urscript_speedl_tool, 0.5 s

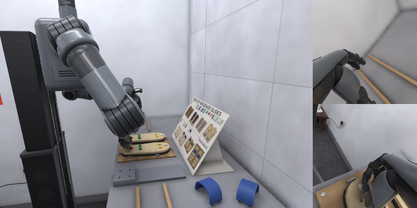R -181 439 856, -2 100 3, -61 -3 79, 0, tips 17 39 107, 24 51 109, 6 44 75, -13 40 67. L -154 321 1217, -1 100 0, -22 0 -98, 96, tips 16 13 122, 29 -106 123, 6 -107 125, -13 -40 67. Base. Camera 479, -1 23 97, 100 3 0

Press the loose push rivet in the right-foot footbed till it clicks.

speedl(in_tool([-0.001, 0.002, -0.002, 0.00, 0.00, 0.00]), a=5) # right
rq_move(255) # right
set_thumb([0.001, 0.015, -0.007]) # right
set_index([-0.002, -0.013, -0.010]) # right
set_middle([0.000, 0.000, -0.010]) # right
set_ring([0.000, 0.000, -0.011]) # right
speedl(in_tool([0.000, 0.000, 0.000, 0.00, 0.00, 0.00]), a=5) # left
rq_move(0) # left
set_thumb([0.000, 0.000, 0.000]) # left
set_index([0.000, 0.000, 0.000]) # left
set_middle([0.000, 0.000, 0.000]) # left
set_ring([0.000, 0.000, 0.000]) # left
set_base([0.000, 0.000, 0.000])
